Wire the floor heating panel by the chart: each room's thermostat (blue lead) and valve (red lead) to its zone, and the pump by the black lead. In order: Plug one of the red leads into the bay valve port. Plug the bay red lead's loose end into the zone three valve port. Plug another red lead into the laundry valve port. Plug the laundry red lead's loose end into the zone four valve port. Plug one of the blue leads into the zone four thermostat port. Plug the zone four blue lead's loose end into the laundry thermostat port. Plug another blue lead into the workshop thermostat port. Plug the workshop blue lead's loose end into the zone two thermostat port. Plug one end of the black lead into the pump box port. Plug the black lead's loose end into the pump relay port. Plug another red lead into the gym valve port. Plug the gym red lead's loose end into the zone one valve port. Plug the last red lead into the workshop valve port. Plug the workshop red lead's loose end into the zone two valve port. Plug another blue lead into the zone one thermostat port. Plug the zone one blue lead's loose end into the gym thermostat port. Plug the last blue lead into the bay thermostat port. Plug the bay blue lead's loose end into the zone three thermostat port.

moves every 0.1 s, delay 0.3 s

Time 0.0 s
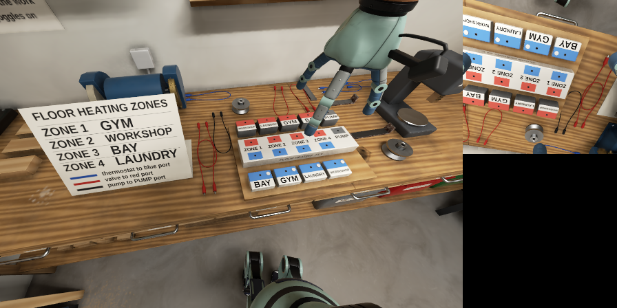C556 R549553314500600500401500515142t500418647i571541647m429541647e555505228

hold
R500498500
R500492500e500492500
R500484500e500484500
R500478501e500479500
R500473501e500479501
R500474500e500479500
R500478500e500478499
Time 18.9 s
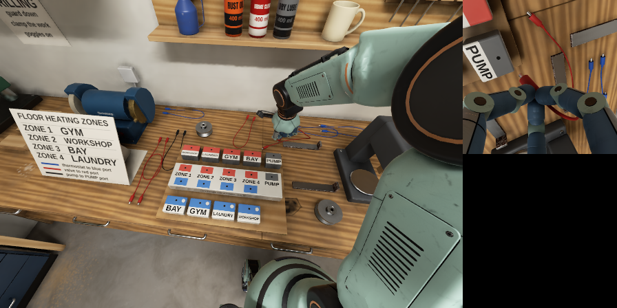C556 R551623359523593527574465557003t500486646i507500642m493499643e548516271

R471514488509503488500
R483517491507503491500
R492518495504502495500
R497515497501501498500
R500510499
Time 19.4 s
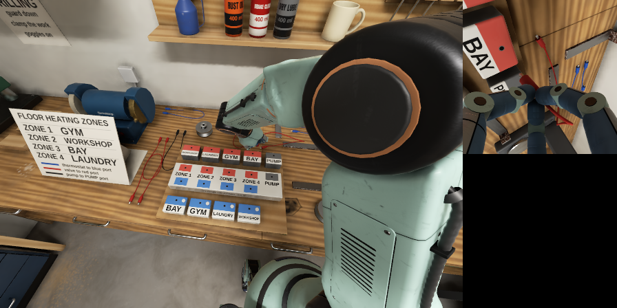C556 R528629355547579540561438550003t500486646i507500642m493499643e532521275

R501505500
hold
hold
hold
hold
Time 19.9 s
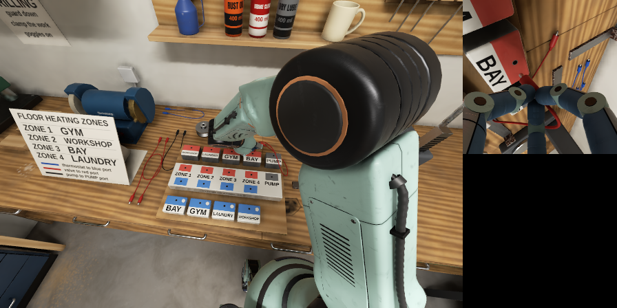C556 R526636354552575541559434546003t500486646i507500642m493499643e527525279

hold
hold
hold
hold
hold
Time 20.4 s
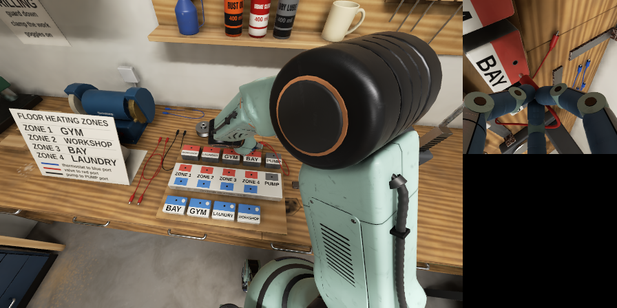C556 R526636354552575541559434546003t500486646i507500642m493499643e527525279

R499503501501501499500
R498506501502501498500
R498509501502500498500
R498509501501500498500
R499508501
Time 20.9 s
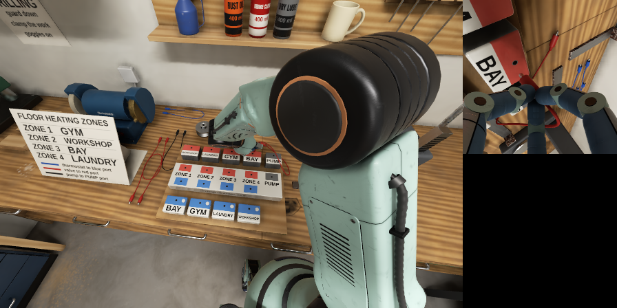C556 R526636354552575541559433546003t500486646i507500642m493499643e526526280

R499507500
R500505500
R500504500
hold
hold
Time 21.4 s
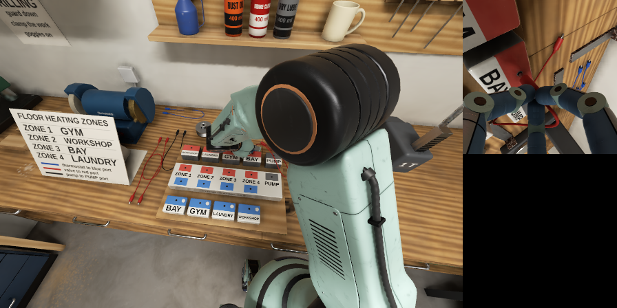C556 R525640355554573542558431544003t500486646i507500643m493500643e524529282

hold
hold
R499503500
R498504499
R498505499
R499506499
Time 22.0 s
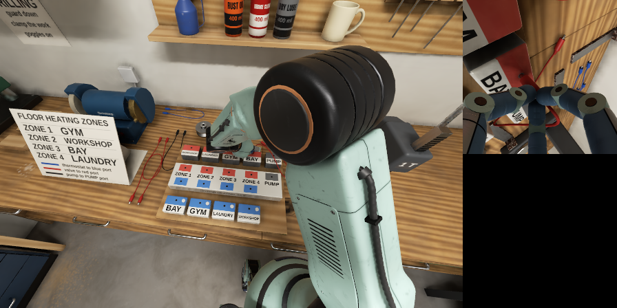C555 R525641355554572542557431544002t500487646i507501643m493500643e523529283

R500507500t500499502
R500507500
Rt500498502
R501506500m516493489
Rt500499499i484492489
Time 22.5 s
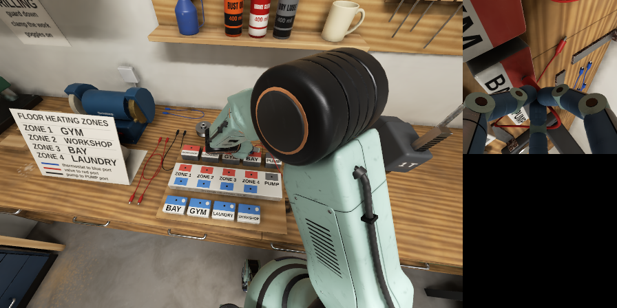C555 R524642355554572543557431544002t500487646i507502643m493502643e522530283

R501505500t500500498
hold
Rt500502499
R500501500t500501500
R500500500
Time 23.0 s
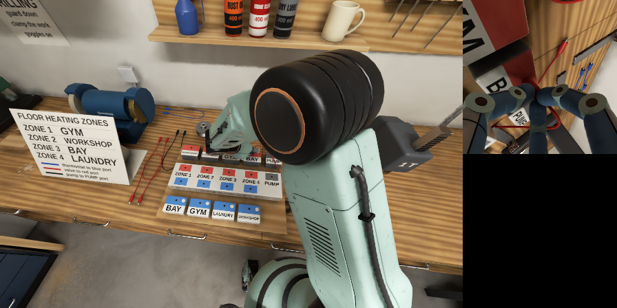C556 R524643355554572543557431544003t500485647i507502643m493501643e522530283

R500499500500500500500t500501501
R500498499t500502501i484495490m516496490
Rt500504500
hold
hold
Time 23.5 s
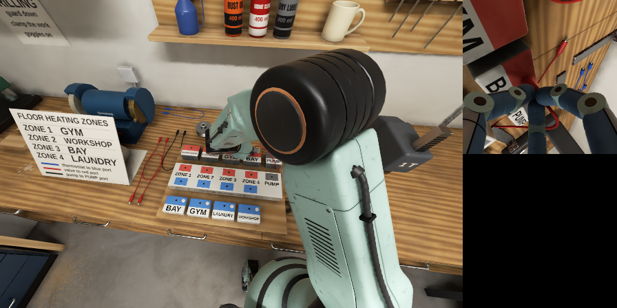C556 R524642355554572543557431544003t500485647i507500642m493500643e522530283

Rt500496498i504507502m495507503
Rt500493498i514513505m487512505
Rt500493498i515515505m485514505
Rt500497500
Ri503501500m498502500
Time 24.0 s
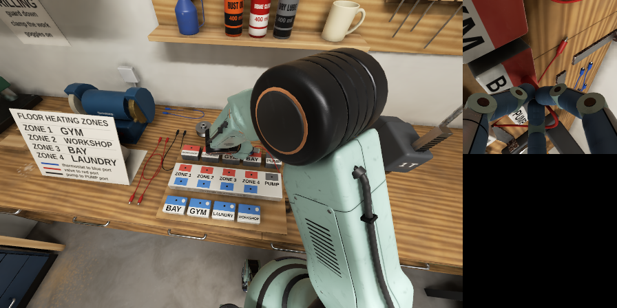C556 R524642354554572543557431544003t500485648i507500643m492500643e523530283

Ri498497499m503498499
R500500500
R499497499
R496494497m501499500
R492488494
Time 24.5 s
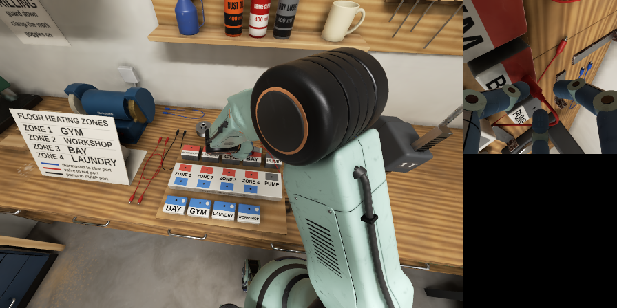C556 R524642354554572543557431544028t500480646i520512647m480512647e523530283

R489482491
R486477488
R485474488
R487475492497504502500
R493477497495509505500
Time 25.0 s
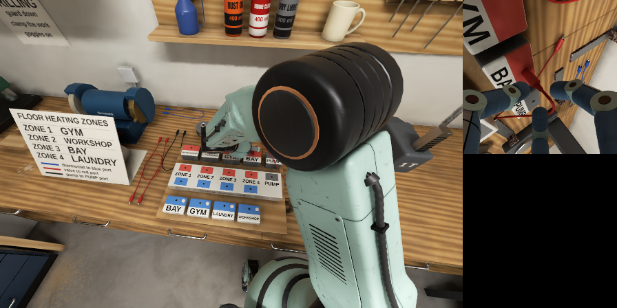C556 R521637352554572543557431544025t500480646i518510647m483510647e523527279

R503481504492515510500
R513486512490520516500
R523493521489526521500
R529497526490530525500
R533501529494532528500
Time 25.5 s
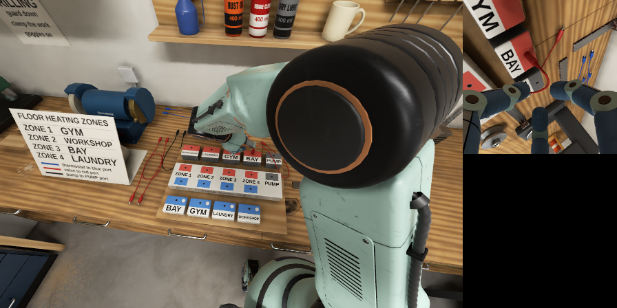C555 R517624348553579531568439541025t500480646i518510647m483510647e526522274

R534504529498532528500
R534506529502532529500
R533509528506531529500
R532515523509531527500
R530524519511531526500
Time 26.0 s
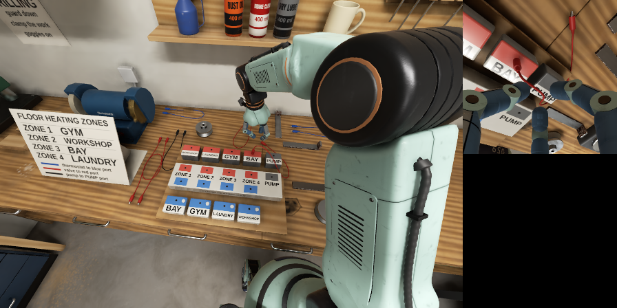C556 R531624361516599499599484499024t500480646i518510647m483510647e541526285

R526533513513529523500
R521539507513526519500
R515540502510520514500
R510536499507514508500
R505525498504507504500
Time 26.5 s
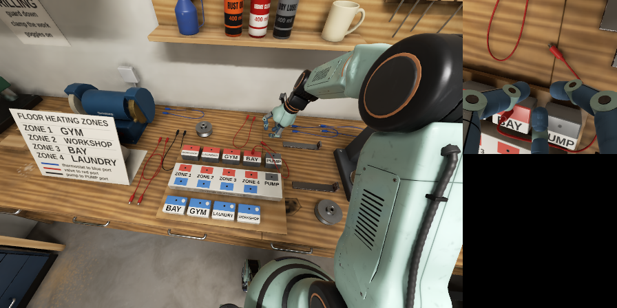C556 R546634373470593520579536449024t500480646i518510647m483510647e559528288

R502515498
R499507499
hold
hold
hold
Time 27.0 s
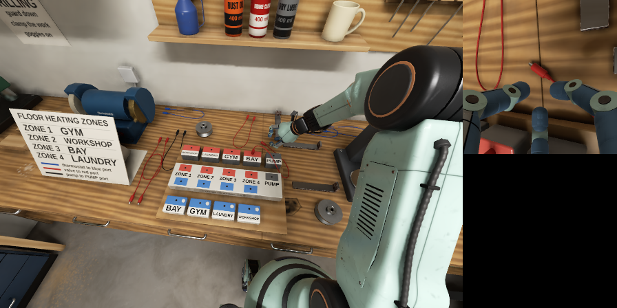C556 R551649375463585538559553439024t500480646i518510647m483510647e564532292

R497507504500499500500
R493514508500498500500
R490522512500497500500
R490526512501496500500
R493523508
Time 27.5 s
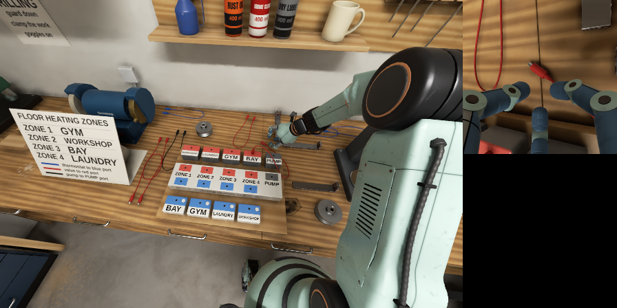C555 R550651375463585537560553440024t500480646i518510647m483510647e564534294

R496518504
R499511501
R500507500
hold
hold
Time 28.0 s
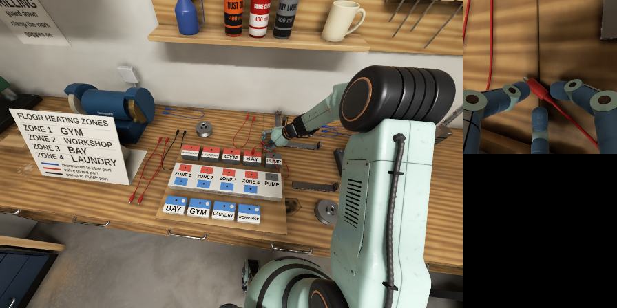C556 R546662380461585536562553443024t500480646i518510647m483510647e563543302

hold
R499503500i500502501m500503501
hold
Rm500504501
Ri500503501
Rm499505501
Ri500504501
Ri491497500m509497500
Ri486493494m515493494
Rm513494494
Ri491496495m509496495
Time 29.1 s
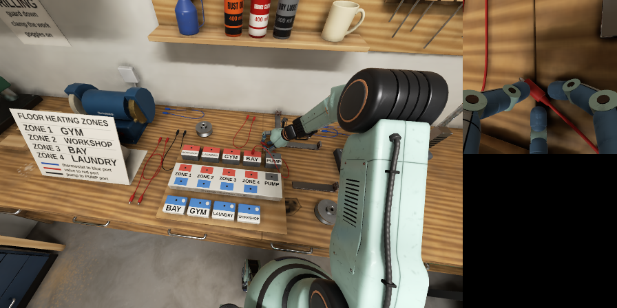C555 R546664380461585537562553443023t500480646i517508646m483508646e563544302

R500500500
Ri493499498m507499498
Ri492498497
hold
hold
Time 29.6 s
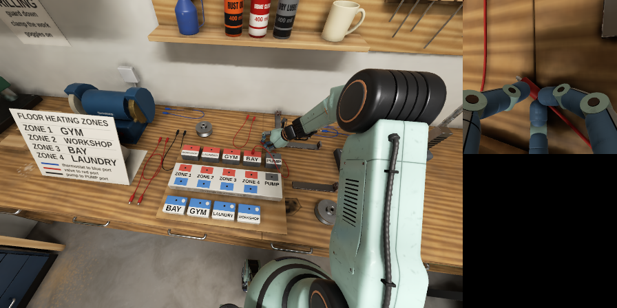C556 R546664380461585536562553443008t500480646i508502643m493502643e563544303

hold
R500495500
R500488500
R500480500
R500478500
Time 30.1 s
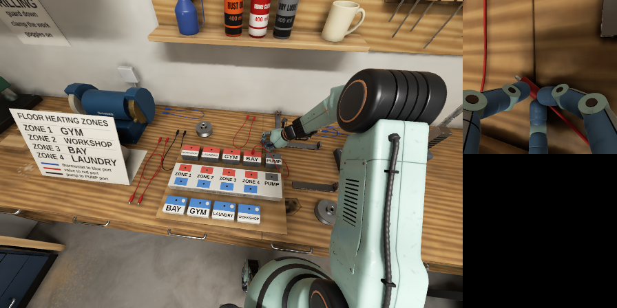C556 R546664380461585536562553443007t500480646i507502643m493502643e564544302

R500485500
hold
hold
R500500501
Rt500507500i490496493m511496493
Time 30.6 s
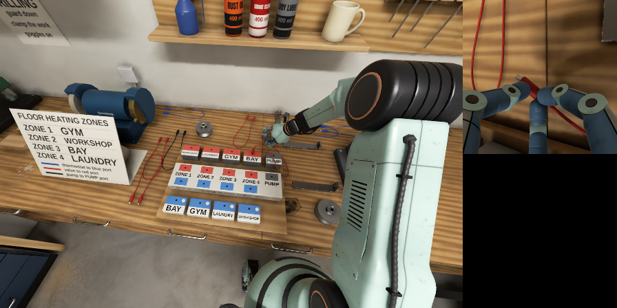C555 R546656380461585536562553443007t500480646i507502643m493502644e563539299

Ri485494489m515494489
hold
Rt500506499i485495490m515495490
Rt500508498
Rt500510497
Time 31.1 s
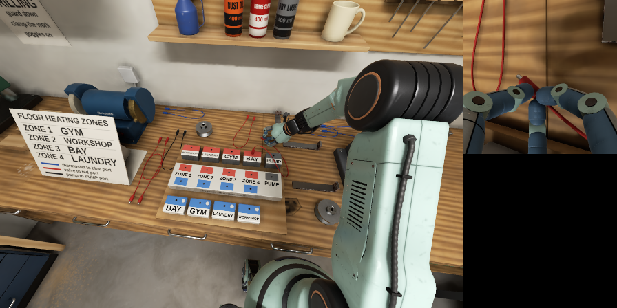C556 R546656380461585536562553443004t500484647i507501643m493501643e563539299

Rt500511496
hold
hold
hold
R500496500
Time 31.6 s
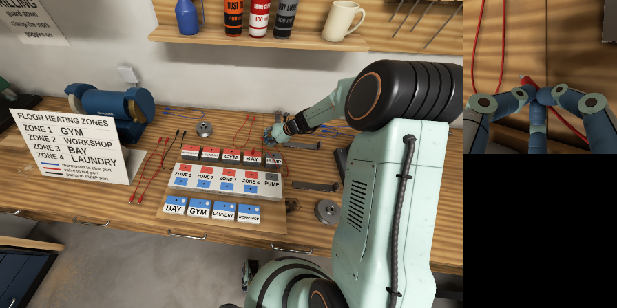C556 R546656380461585536562553443002t500488647i507501643m493501643e563539299

R499490499499499500500
R497481498498498499500
R496472497497497499500
R494462496496495498500
R492454494494494497500
R489452491493492495500
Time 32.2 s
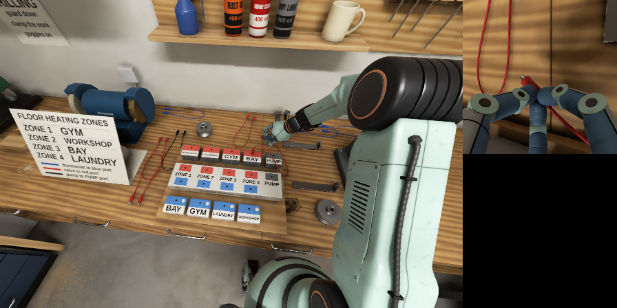C556 R546652379461585535563552443001t500488647i507502643m493502643e562537296

R486455487491490492500
R481463481489488487500
R477471476489486483500
R472480470488485478500
R469488465488484474500
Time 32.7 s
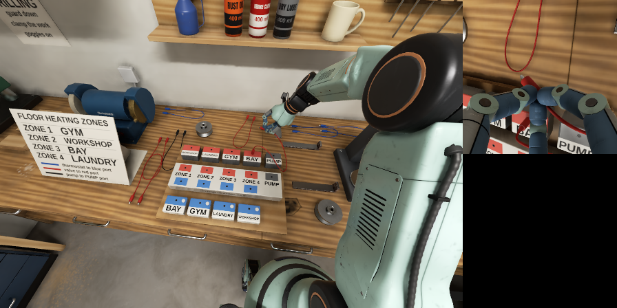C556 R541629374465592520574540446001t500489647i507502643m493502643e558527287

R467491463490483472500
R467493463491482471500
R465496463493482470500
R463500464495482471500
R460505466496482471500
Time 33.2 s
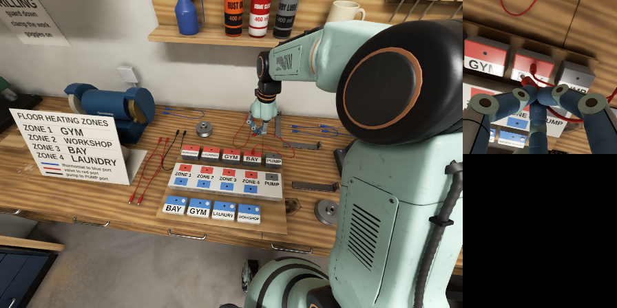C556 R527618357504600496594495466001t500489647i507502643m493502643e543523281

R459510468498483472500
R462517473500484476500
R467522478501486480500
R476526484501490486500
R484528490500494492500
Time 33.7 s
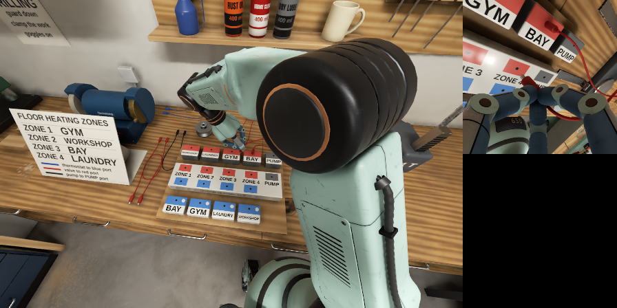C556 R509619339556583498583444497001t500489647i507502643m493502643e521527279

R492527495500497496500
R498524498
R500517499
R500510500
hold
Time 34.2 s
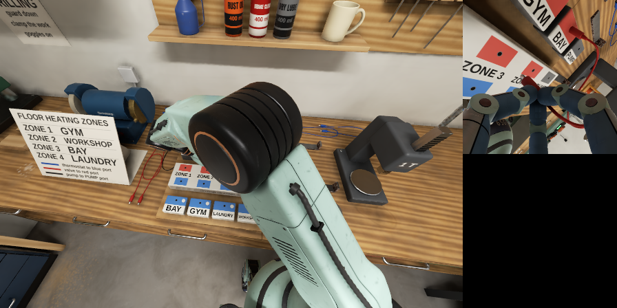C556 R497632332573567510567426509001t500489647i507502643m493502643e504538280

hold
hold
hold
hold
hold
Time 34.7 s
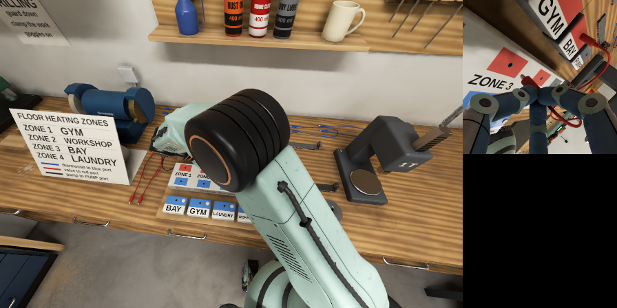C556 R497637332573567510567426509001t500489647i507502643m493502643e503541281

hold
hold
hold
hold
hold
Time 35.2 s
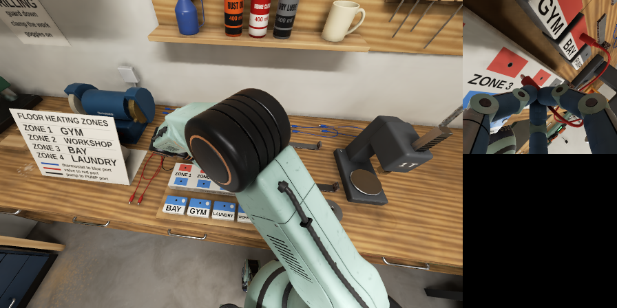C556 R497637332573567510567426509001t500489647i507502643m493502643e503540281

hold
hold
hold
R500503500
R499507500
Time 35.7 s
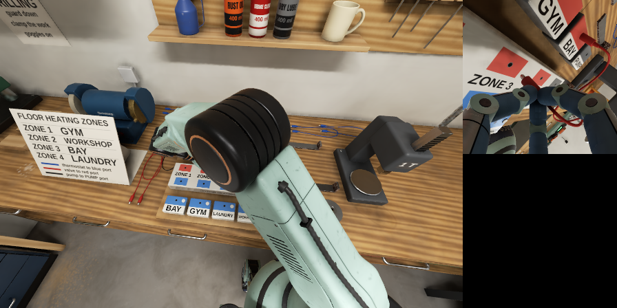C556 R497637332573567510567426509001t500489647i507502643m493502643e503540281

R499510500501500501500
R498510499
R499509499
R500508500
R500506500
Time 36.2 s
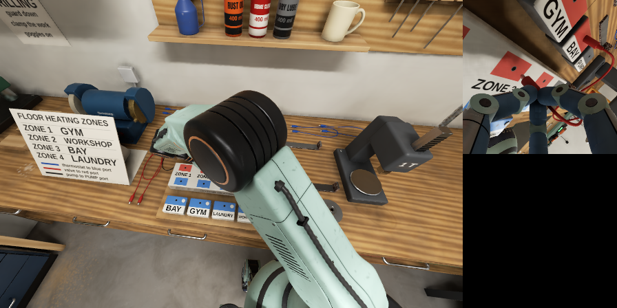C556 R497639332573568511567426508001t500489647i507502643m493502643e502542282

R500504500
Rt500494500
Rt500491500
Rt500489500
Rt500495500
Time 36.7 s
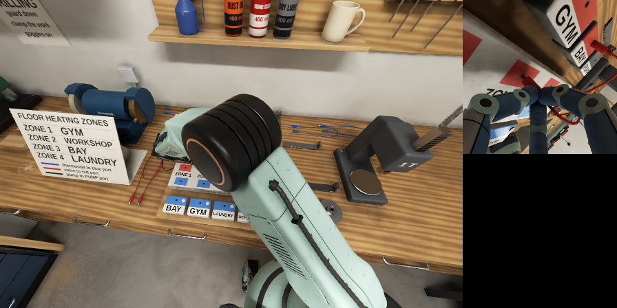C556 R496643332573568511567427508001t500490646i507502643m493502644e501543282

Rt500503500i485495490
Rt500506500
R500503500
R499504500
R499506500
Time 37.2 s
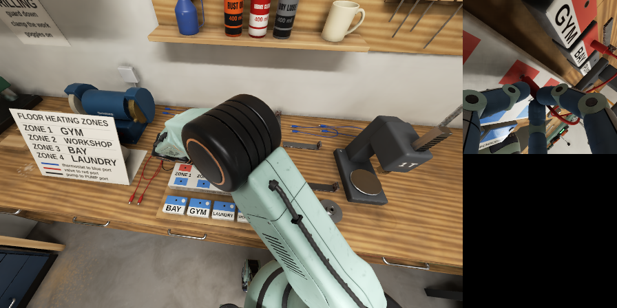C556 R496643332573568511567426508007t500481646i507501643m493501643e501543282

R499506500
R500507501
R500508501
hold
Rt500501500
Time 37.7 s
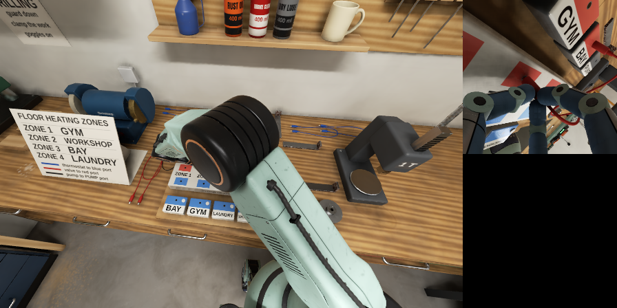C555 R496644332573568511567426508004t500485646i507502643m493502643e500544283

hold
hold
hold
hold
hold
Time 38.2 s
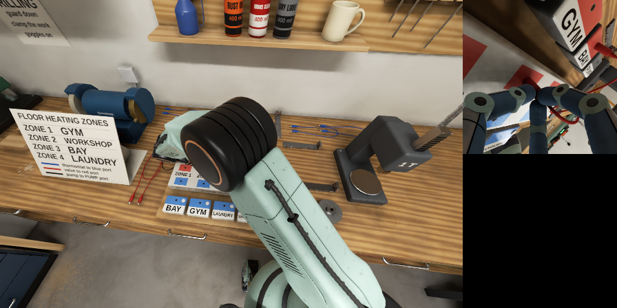C555 R496645332573568511567426508003t500486646i507502643m493502643e500545283

hold
R500501500
R500500500
R500498500
R499498500
R499498500
hold
Rt500503499
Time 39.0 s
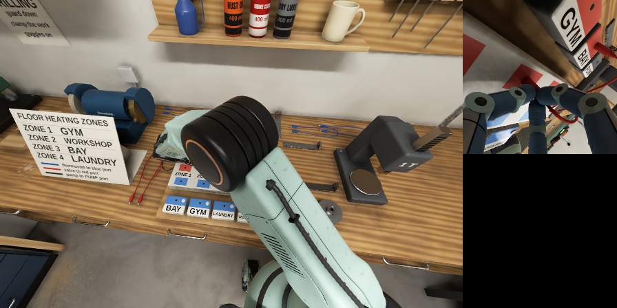C556 R496644332573568511567427508003t500486647i507500643m493500643e501544283

Rt500505499
Rt500495500i505507503m495507503
Rt500494500i513512505m487513505
Rt500493499i515514505m485514505
Rt500497500i509508503m490508503
Rt500500499i502502500m498501500
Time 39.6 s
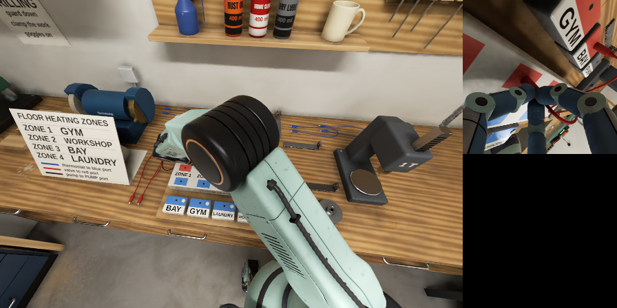C556 R496644332573568511568427508004t500485647i507500643m493500643e501544283

Rt500501500i498498499m502498499
hold
hold
hold
R498498500
R495494499
